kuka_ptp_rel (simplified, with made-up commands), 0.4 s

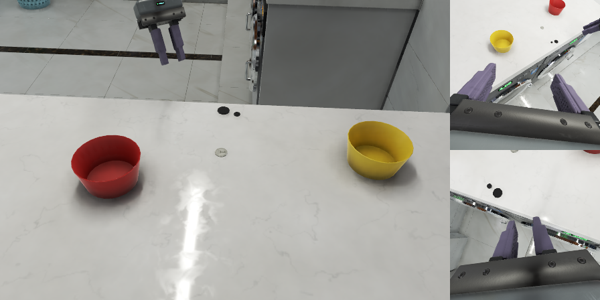R joints 53 42 -47 104 -75 -32 -80, 580 -162 1251, 50 29 -82, 49 -87 -2, 28. L joints -6 90 24 116 -54 19 -96, 502 356 1452, 57 -54 -62, -69 -72 -1, 94. Torso joints 689. Base. Camera 1319 -21 1677, -73 -2 -69, -5 100 2

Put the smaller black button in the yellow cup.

R: PTP_REL {A1 8.43, A2 -4.39, A3 -7.77, A4 -7.00, A5 -0.27, A6 1.35, A7 2.03}
L: PTP_REL {A1 -0.03, A2 -0.11, A3 -0.03, A4 0.05, A5 -0.02, A6 -0.09, A7 -0.06}
